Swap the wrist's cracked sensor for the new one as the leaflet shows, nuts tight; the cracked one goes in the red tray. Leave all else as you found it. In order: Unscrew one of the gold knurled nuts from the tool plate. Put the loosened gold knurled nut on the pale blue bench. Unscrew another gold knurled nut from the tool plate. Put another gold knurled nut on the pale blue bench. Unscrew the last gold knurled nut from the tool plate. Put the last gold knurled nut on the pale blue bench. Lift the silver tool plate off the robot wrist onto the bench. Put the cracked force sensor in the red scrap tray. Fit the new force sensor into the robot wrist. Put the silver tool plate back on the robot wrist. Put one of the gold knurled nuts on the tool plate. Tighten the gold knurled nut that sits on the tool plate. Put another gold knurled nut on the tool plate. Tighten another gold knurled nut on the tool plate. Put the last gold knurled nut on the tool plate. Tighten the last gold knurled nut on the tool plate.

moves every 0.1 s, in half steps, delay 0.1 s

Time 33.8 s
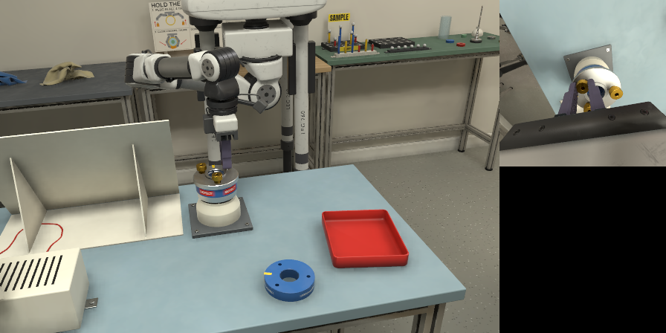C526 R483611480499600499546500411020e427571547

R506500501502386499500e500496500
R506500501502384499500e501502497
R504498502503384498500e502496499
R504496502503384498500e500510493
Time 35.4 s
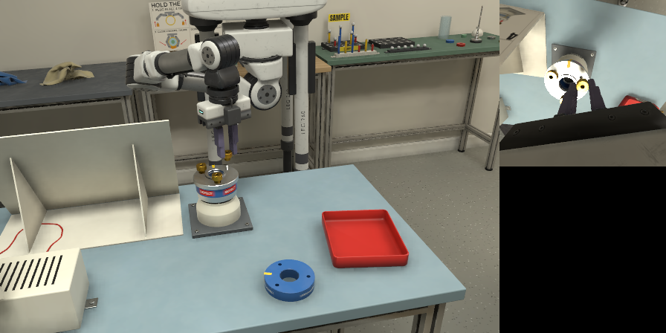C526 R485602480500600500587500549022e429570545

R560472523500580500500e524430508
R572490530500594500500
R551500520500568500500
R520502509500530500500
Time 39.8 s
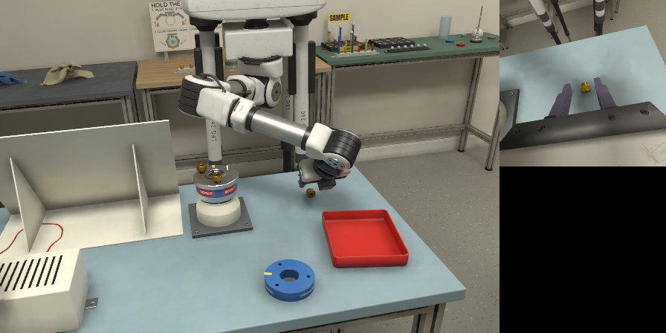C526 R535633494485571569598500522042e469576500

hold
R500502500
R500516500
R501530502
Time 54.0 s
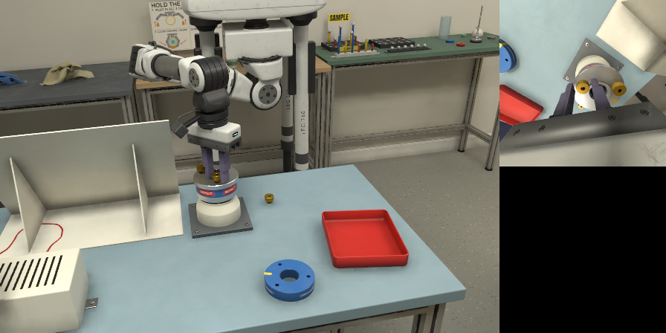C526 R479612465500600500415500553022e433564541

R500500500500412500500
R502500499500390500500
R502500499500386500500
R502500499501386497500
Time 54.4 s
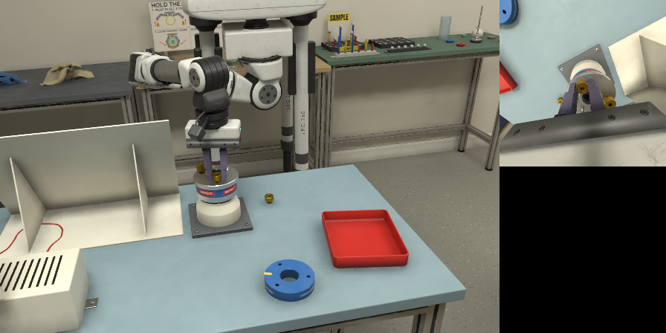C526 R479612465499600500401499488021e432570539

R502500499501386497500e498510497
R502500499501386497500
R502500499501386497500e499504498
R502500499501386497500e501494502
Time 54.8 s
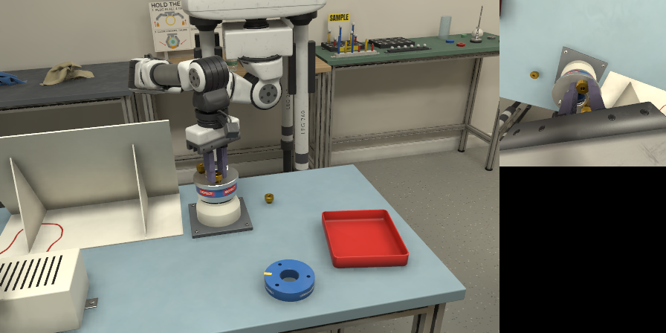C526 R478612465500600500442500418020e431573538

R503500501501386497500
R503500501501386497500e500500500
R503500501501384497500e501494502
R503500501502384499500
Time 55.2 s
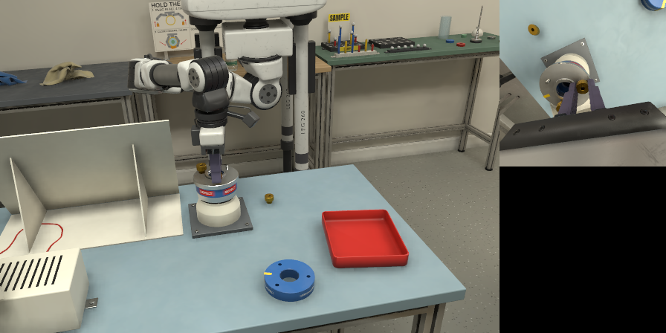C526 R478612465500600500522500402020e431572539

R503500501502386499500e502498499
R503500501502386499500e501494502
R503500501502386499500e500500500
R503500501502386499500e500498500
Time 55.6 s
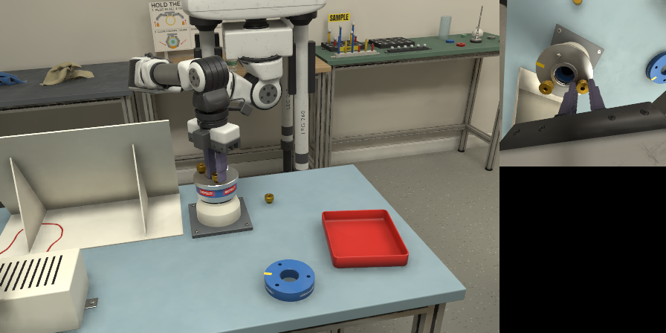C526 R478612465499600500587500450020e431572538

R503500501502386499500
R503500501501386497500
R501500502501392497511e497524492
R501500502502432499500
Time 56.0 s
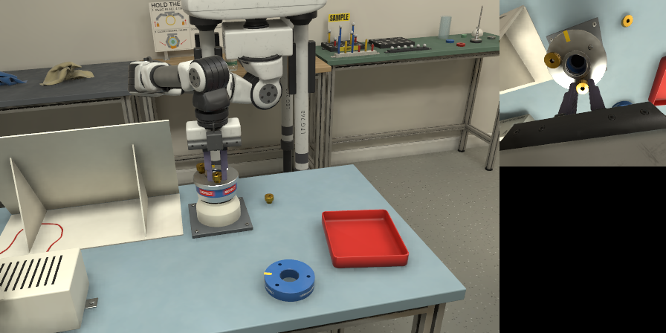C526 R479612465500600500596500529020e431575537

R501500502502482499500
R501500502500542500500
R501500502500588500500
R500500500500610500500
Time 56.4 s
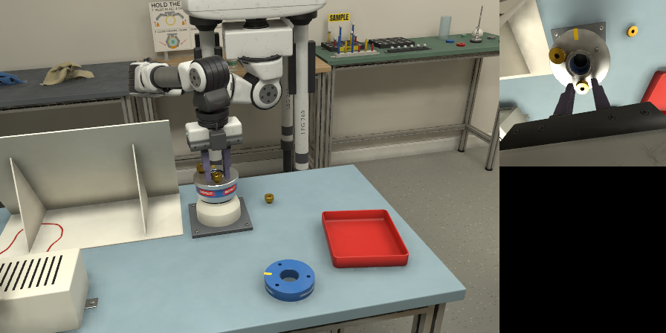C526 R479612465500600500600500509031e431573538

R499500498500614500500
R500500500500614500500
R500500500500616500500
R498500501500616500500
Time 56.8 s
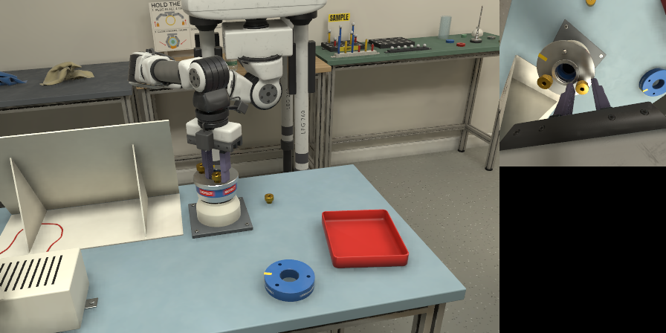C526 R479612465500600500573500432031e432567540

R500500500500614500500
R500498500500614500500e503486505
R500498500500614500500
R500500500500614500500e498504501
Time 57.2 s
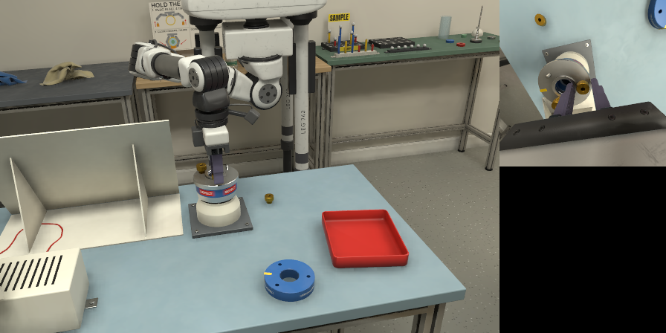C526 R479612465500600500499500400031e433563542

R500500500501614502500e500500500
R500502500501614502500e499504498
R500500500499614503500e502498499
R502500499498614501500e499506498
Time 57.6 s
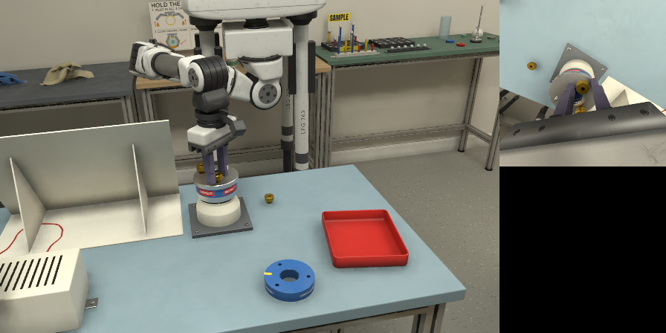C526 R479612465500600500425500434031e433563541

R500500500500614500500e500502500
R500500500500614500500e501496502
R500500500501614502500e500500500
R500500500500614500500
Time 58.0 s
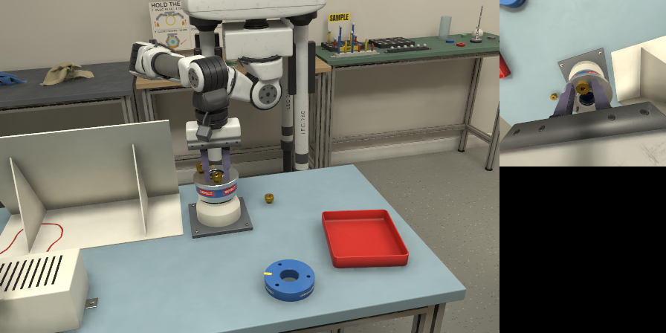C526 R479612465500600500402500521031e433563541

R500500500500606500500e497506499
R500498500501568502500e495514496
R500500500500526500500
hold
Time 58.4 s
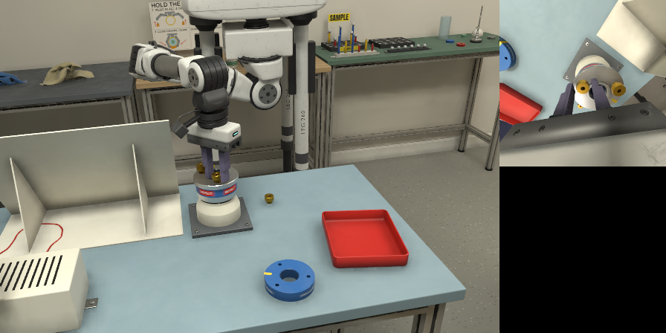C526 R479612465500600500419500558031e433564541

hold
R500500500501498502478
R500502500501490502500
R500500500500454500500
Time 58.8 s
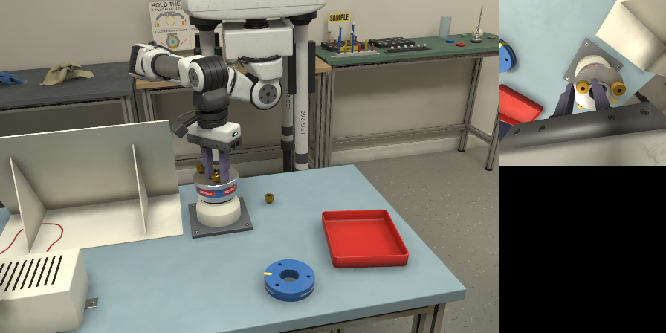C526 R479612465500600500417500556029e433564541

R500500500499414498500
R502500499499392498500
R502500499499386498500
R502500499499384498500
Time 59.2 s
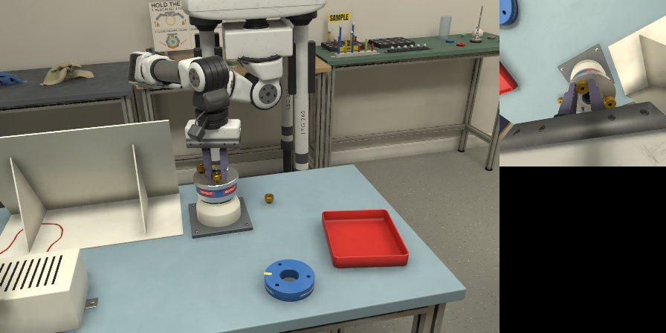C526 R479612465500600500401500488021e432570539

R502500499501386497500e500508496
R502500499501386497500
R502500499501386497500e499506498
R502500499501386497500e501494502
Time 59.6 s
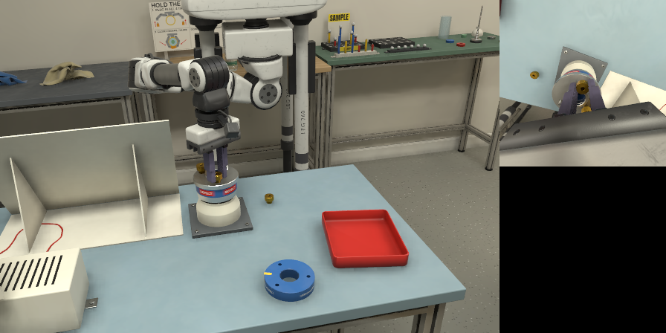C526 R478612465499600500442500419021e431572538

R503500501501386497500
R503500501501386497500e500500500
R503500501501384497500e501496502
R503500501502384499500
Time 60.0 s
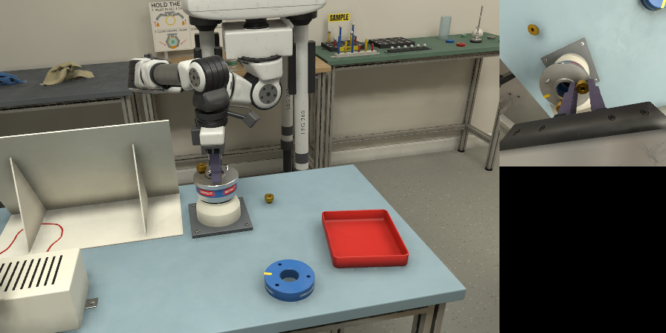C526 R478612465499600500521500402021e431572539

R503500501502386499500e502498499
R503500501502386499500e500498500
R503500501502386499500e501502497
R503500501502386499500e502496499
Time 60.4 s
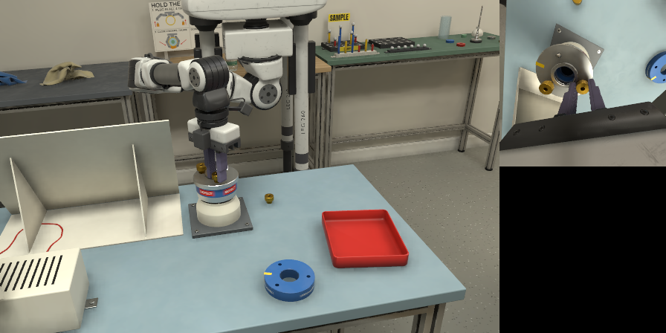C526 R479612465499600499587500450021e431572538

R503500501502386499500
R501500502502384499500e498516494
R501500502502392499510
R501500502502432499500
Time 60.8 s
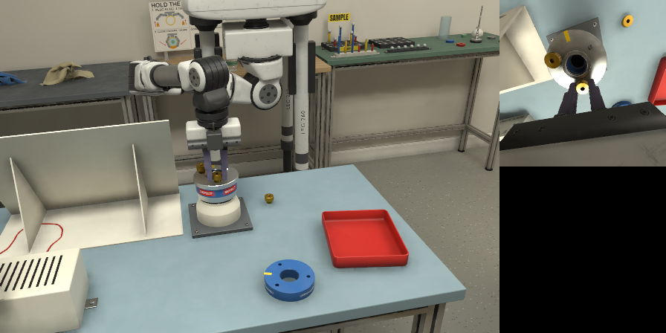C526 R479611465500600499593501536021e431575538

R503500501502484499500
R501500502502542499500
R501500502500588500500
R500500500500610500500
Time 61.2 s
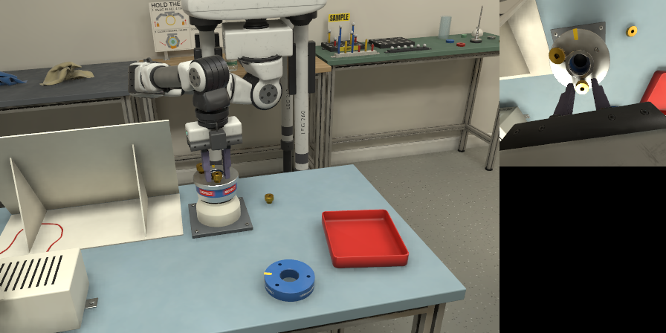C526 R479612465500600500600500509031e431573538

R500500500500614500500
R500500500500614500500
R500500500500614500500
R500498500500614500500e510460512
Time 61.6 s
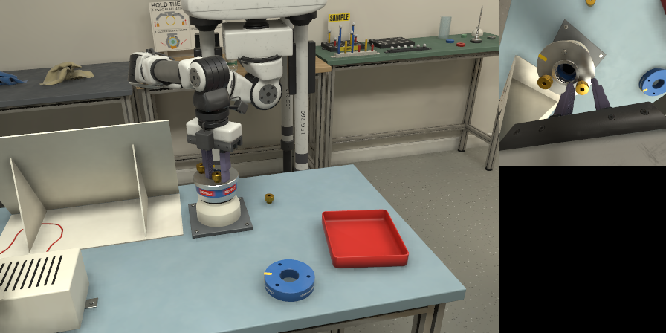C526 R479612465500600500574500432031e432567540

R497500499500614500500
R500500500500614500500e502490503
R500500500500614500500
R500500500500614500500e498506497
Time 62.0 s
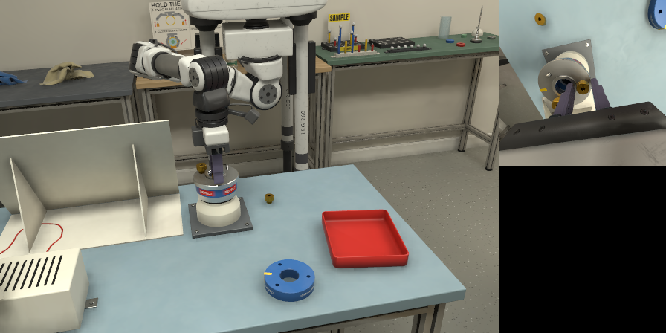C526 R479612465500600500500500400031e433563541

R500498500500616500500
R502500499500614500500e499504498
R500500500501614502500e500502500
R500500500501614502500e499506498
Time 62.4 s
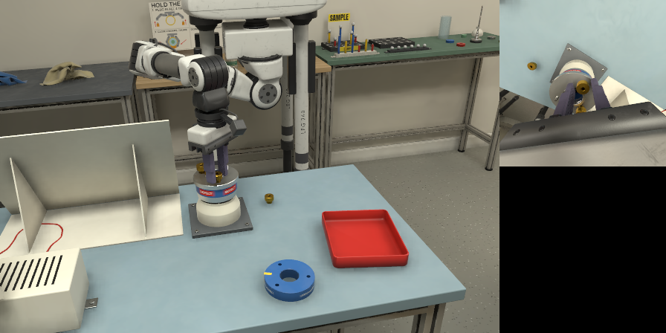C526 R479612465500600500425500433031e433563541

R500500500498614501500e500502500
R500500500498614501500e501496502
R500500500500614500500e498502501
R500500500500614500500
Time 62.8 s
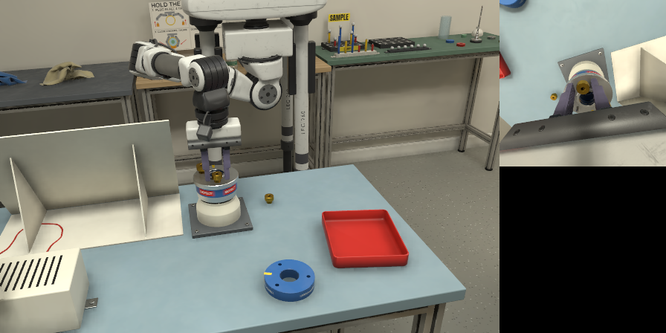C526 R479611465500600500401500510031e433563542

R500500500500614500500e499504498
R500498500501616502500e501500497
R500502500501608502500e497512495
R500500500500568500500
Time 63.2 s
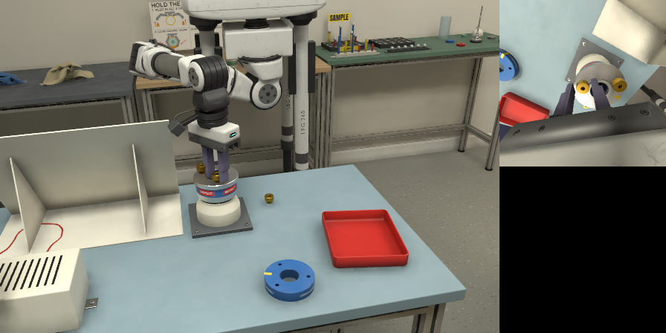C526 R479611465500600500440500580031e433563541

R500500500500526500500e496512498
hold
hold
R500502500500498500478
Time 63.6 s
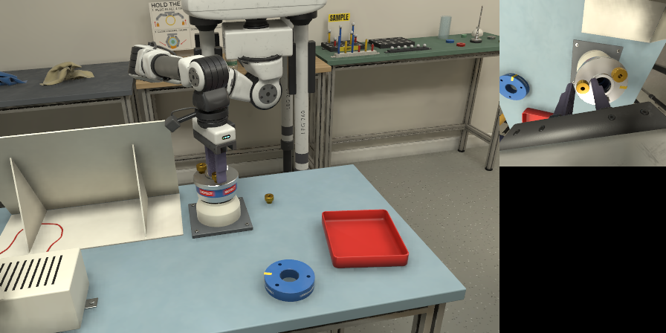C526 R479611465500600500450500586031e433565541

R500500500500490500500
R500500500500452500500
R502500499500412500500
R502500499502392499500
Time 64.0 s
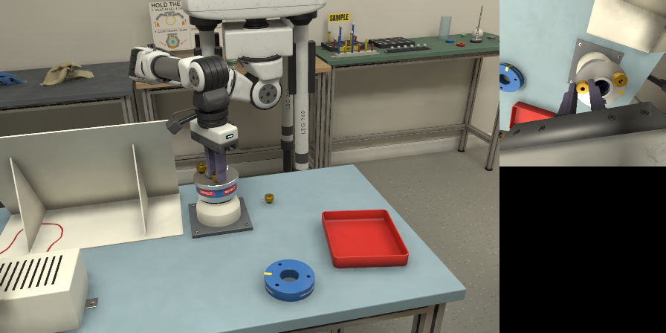C526 R479611465500600500418500557021e432567540

R502500499501386497500
R500500500499386498500
R502500499499386498500e498504501
R502500499499386498500
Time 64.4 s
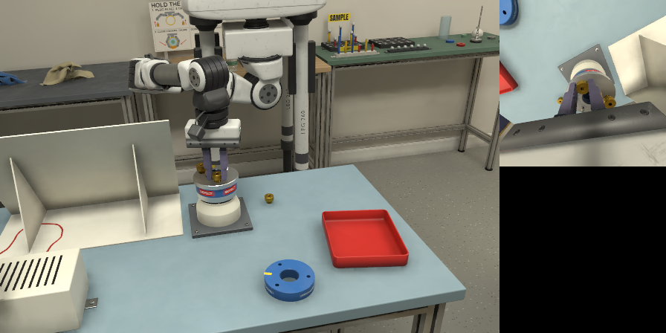C526 R479611465499600500401499488021e431572538

R502500499501384497500e499498503
R502500499501384497500e501494502
R502500499501386497500
R502500499501386497500e500500500
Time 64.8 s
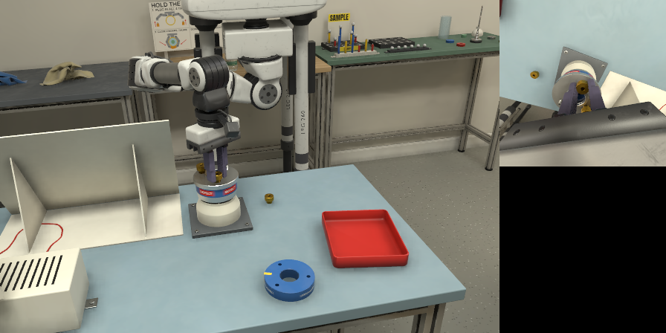C526 R479611465499600500442500418021e431572538

R503500501501386497500
R503500501501386497500e499506498
R503500501502386499500e501494502
R503500501502386499500
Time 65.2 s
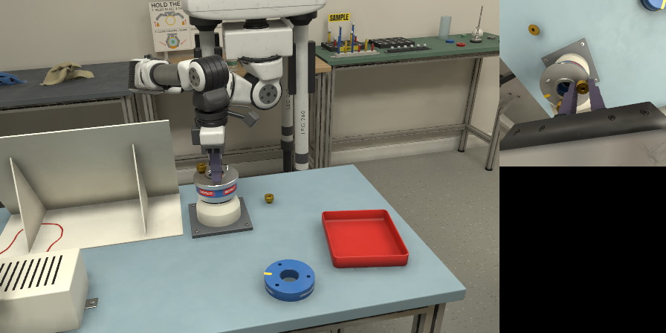C526 R479611465500600500521500402021e431572538

R503500501502384499500e500498500
R503500501501384497500e501494502
R503500501501386497500
R503500501502386499500e499498503
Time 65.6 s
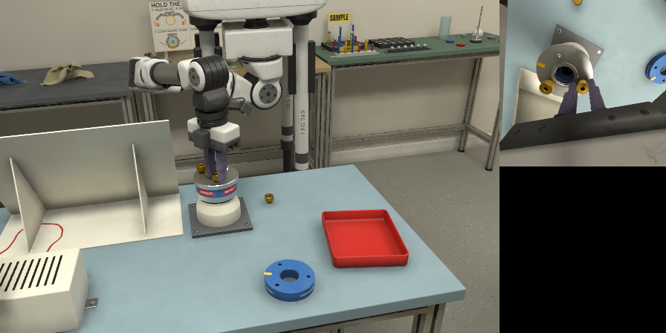C526 R479611465500600500587500450021e431572538

R503500501502386499500e499496503
R503500501499386498500
R503500501502392499510
R503500501502432499500
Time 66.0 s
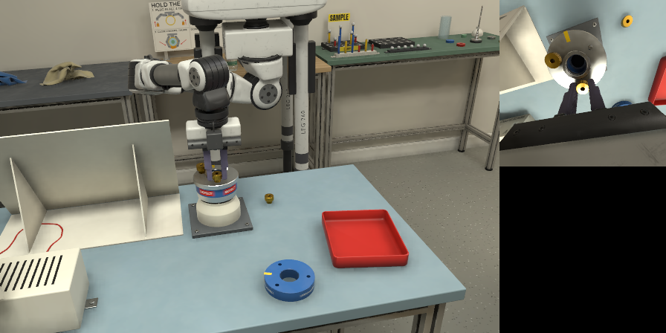C526 R479611465499600500596501529021e431574537

R503500501502482499500
R503500501499542498500
R500500500500588500500
R498500501500610500500
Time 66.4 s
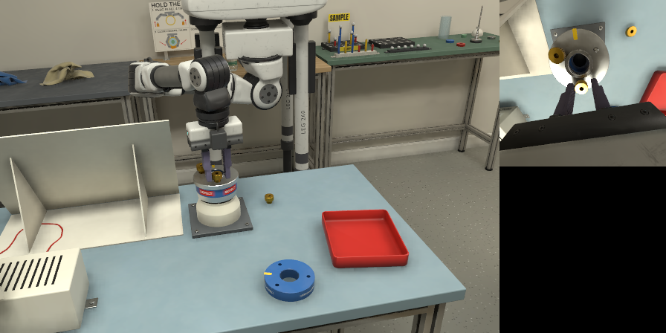C526 R479611465500600500600500509031e431573538

R500500500500614500500e504464514
R500500500500614500500
R497498499500616500500
R498500501500616500500
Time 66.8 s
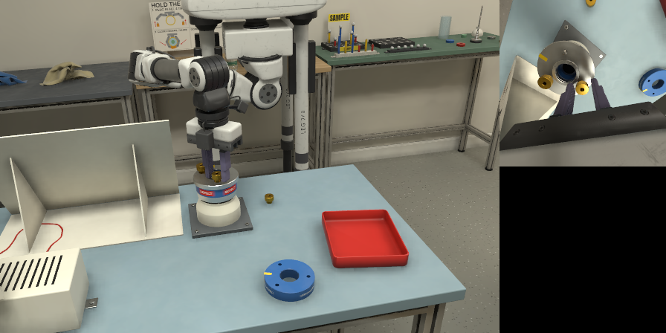C526 R479611465500600500573500432031e432566540

R500500500500614500500e506480506
R500500500501614502500e504492502
R500500500501614502500e503494501
R500500500498614501500e500500500
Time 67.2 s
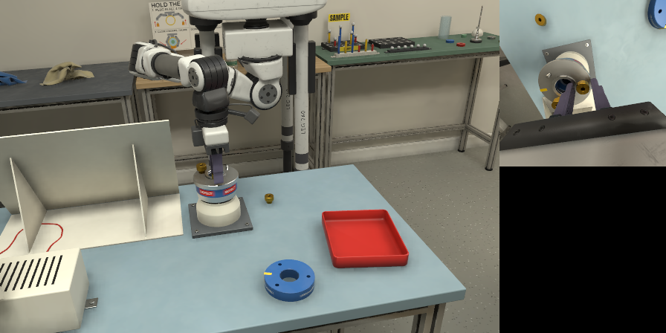C526 R479611465500600501499501400031e433563541

R502500499498614501500e498500501
R500500500500614500500e498508497
R500500500500614500500
R500500500500614500500e498504501
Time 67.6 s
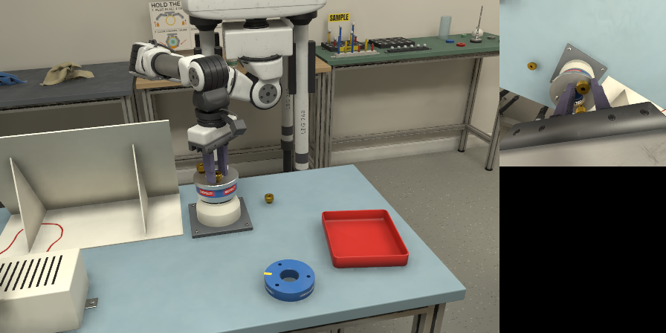C526 R479611465500600500425500434031e433563541

R500498500501614502500e502498499
R500500500500614500500e501502497
R500500500499614503500e500500500
R500500500500614500500e499506498
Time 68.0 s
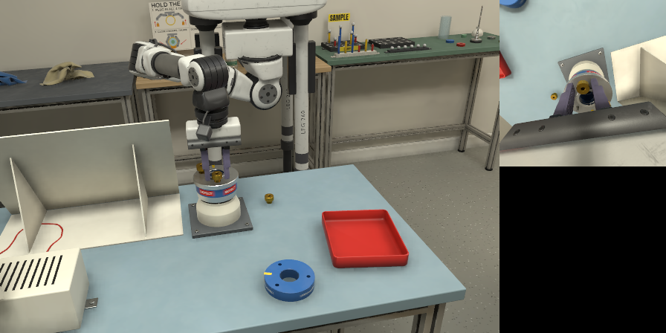C526 R479611465500600500401500511031e433563541

R500500500500614500500e500502500
R500500500500614500500e501494502
R500500500501606502500e499502498
R500500500501568502500
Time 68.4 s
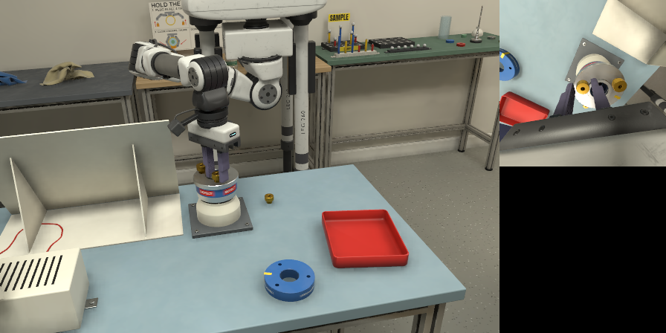C526 R479611465500600500439500579031e433563541

R500502500500526500500
hold
R500500500500500500500
R500500500500500500478
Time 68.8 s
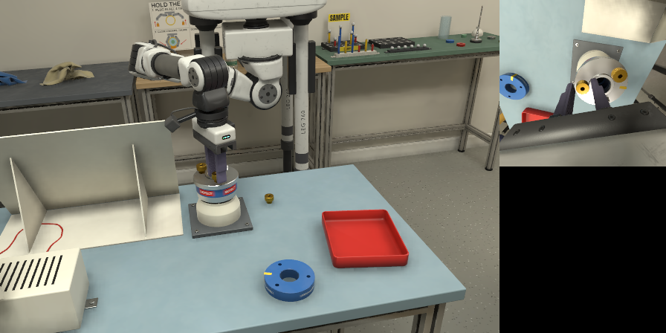C526 R479611465500600500449500586031e433563541

hold
R500498500500490500500
R500500500500452500500
R500500500500412500500
R500500500500392500500
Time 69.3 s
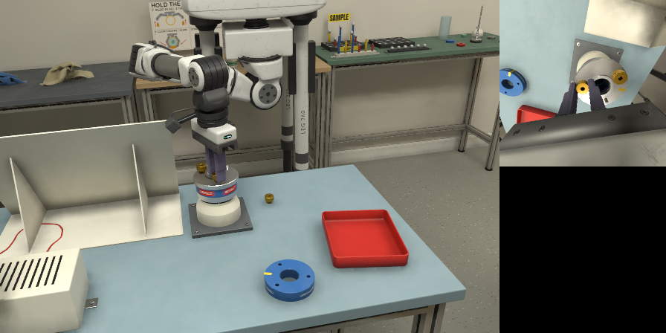C526 R479611465500600500431500572020e432566540

R502500499500386500500
R502500499499386498500
R502500499501386497500e498514497
R502500499502386499500
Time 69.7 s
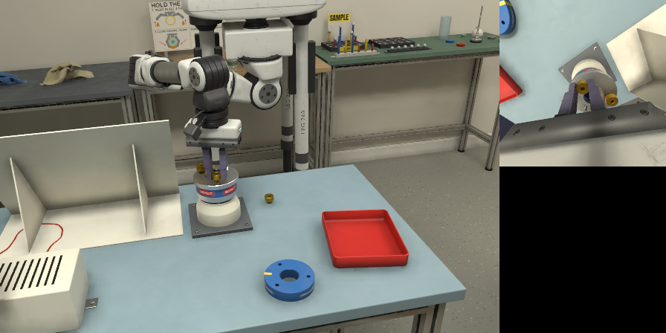C526 R479611465500600500400500499020e431571539

R502500499501386497500e499506498
R502500499501386497500e499494503
R502500499499386498500
R502500499501384497500e500500500
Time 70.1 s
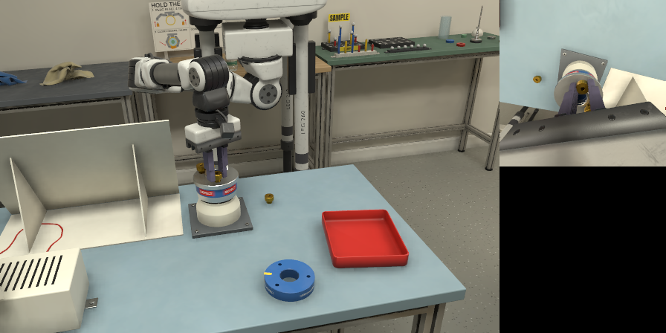C526 R478611465499600500434500425020e431572538

R503500501501384497500e501496502
R503500501501386497500
R503500501502386499500e500500500
R503500501501386497500e500498500
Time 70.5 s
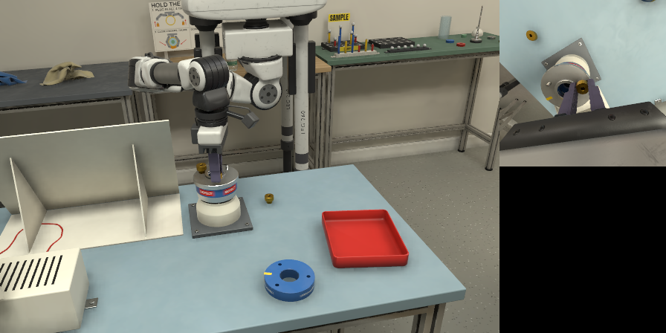C526 R478611465499600500511500401020e431572538

R503500501501386497500e501502497
R503500501502386499500e501496502
R503500501502386499500
R503500501502384499500e500500500
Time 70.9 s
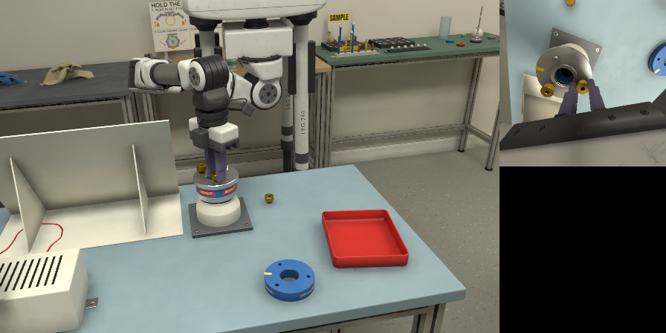C526 R479611465499600499587500450020e431572538

R503500501502384499500e501494502
R503500501502386499500
R501500502502394499500
R501500502502432499500
